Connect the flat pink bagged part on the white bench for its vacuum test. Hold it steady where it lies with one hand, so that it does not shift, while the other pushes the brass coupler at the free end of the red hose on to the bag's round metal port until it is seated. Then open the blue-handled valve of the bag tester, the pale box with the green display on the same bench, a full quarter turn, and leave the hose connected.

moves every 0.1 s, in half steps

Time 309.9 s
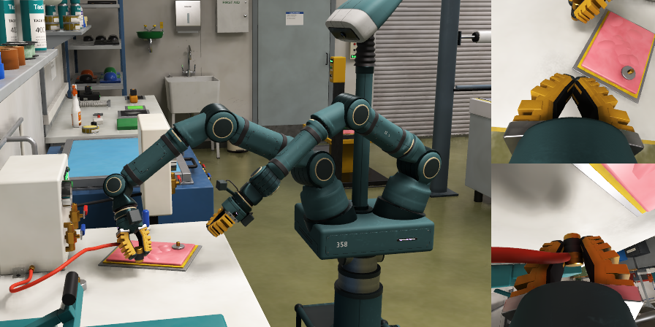C513 R427659670534581452582499557019e481576713 L478646681426566485480500598000e578570722

L500500498e515502474
Le513506475
hold
Le512504481
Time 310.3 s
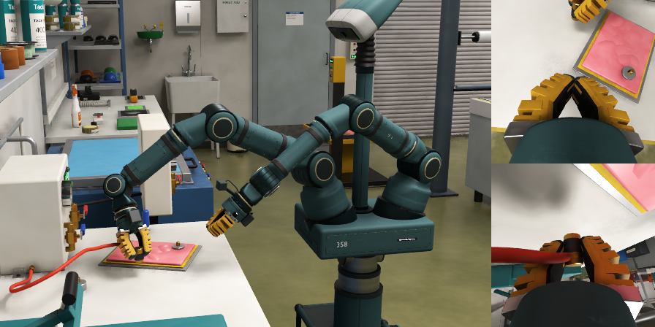C513 R427659670534581452582499557019e481576713 L478646681426566485480500598000e581571718

hold
Le510504483
R501500506500498502500 L500500502
R513500540500488502500 L494504503500502502500
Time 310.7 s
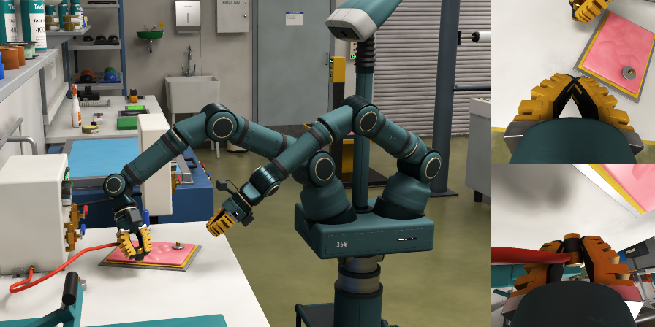C513 R428659670534581452582500558019e481576713 L478646681426566485480500598000e582571715

R529498578500476500500 L483510510500506502500
R538496603500468500500 L466520516500510502500
R539496607500466500500 L447526522500512504500
R538498603500468498500 L436534527500514504500
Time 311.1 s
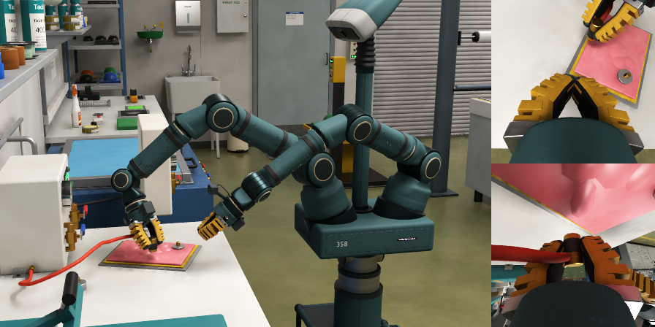C513 R435658691543581460567500574019e482570719 L470651684424564490487500599000e579578714

R538498607500468498500 L432538528500518504500e460578497
R538496605500470500500 L432538528500516504500
R535498595500472500500 L439536521499514506500
R528498570500478500500 L447532518
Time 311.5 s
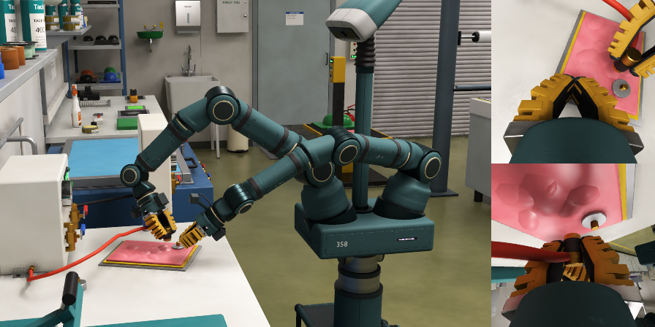C513 R442658711550581470551501586019e483565725 L457658689422562499498500600000e570594715

R518498549500486498500 L459530509500504502500
R509498525 L471522505500502502500
R503500510502498500500 L484514500
R502500500 L492506499
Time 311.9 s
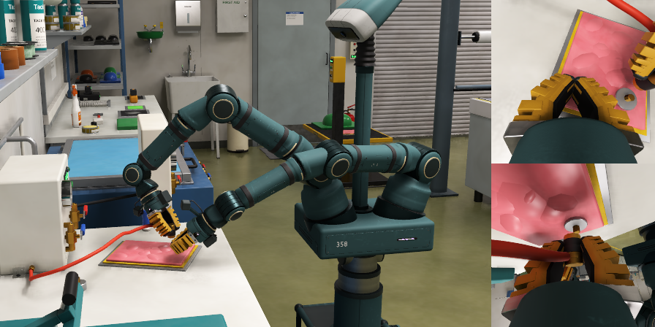C513 R444658716552581473547499588019e484564726 L451663690421562500499500600000e565605719

L498504500500500500500
hold
hold
L500498500
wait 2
L500498500
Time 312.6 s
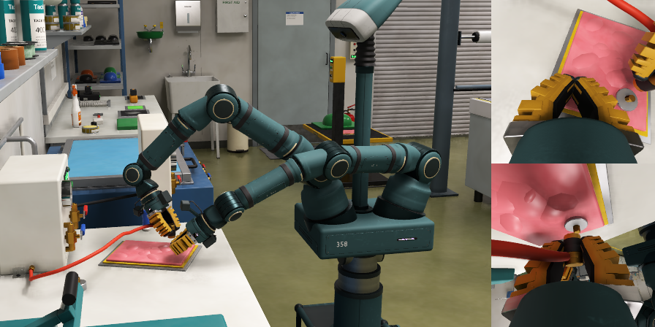C513 R444658715552581473547499588019e484564726 L451663690421562500499500600000e564606719

hold
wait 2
L500500500
Le501506492
hold
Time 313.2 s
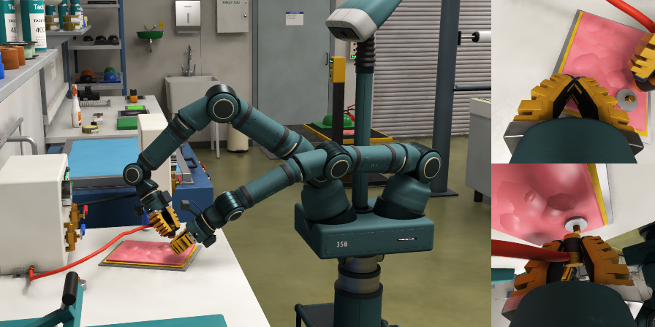C513 R444658715552581473547499588019e484564726 L451663690421562500500500600000e565606719

hold
R504500500 L500506502e505506495
R510502501500500502500 L498512502
R516504500500500504500 L498522502
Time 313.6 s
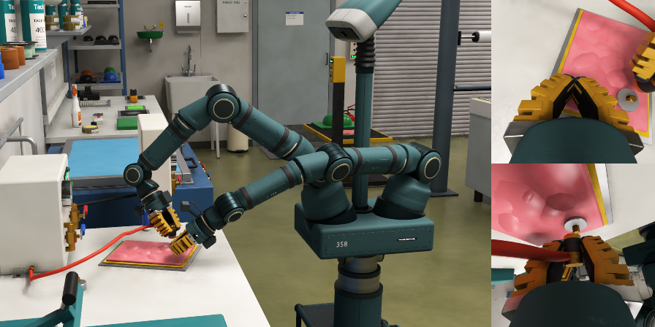C513 R445658715552581473547500588019e484564726 L451664690421562500499500600000e565608718

R520504500501500506500 L500524504
R520506500 L500522504
R516508500502500504500 L500518500
R510510499 L500514500
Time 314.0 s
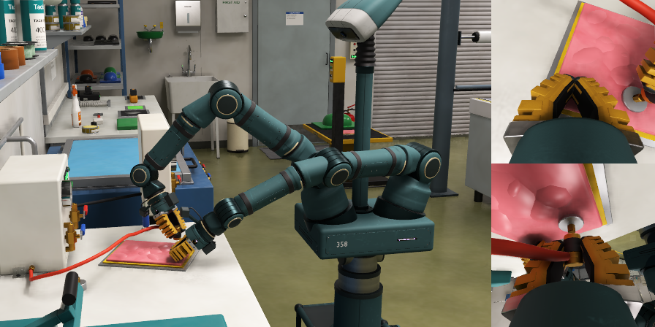C513 R449660715549583474547500588019e486561726 L451668690421562500499500600000e564611718

R500500500500500500500 L500500500
hold
hold
hold
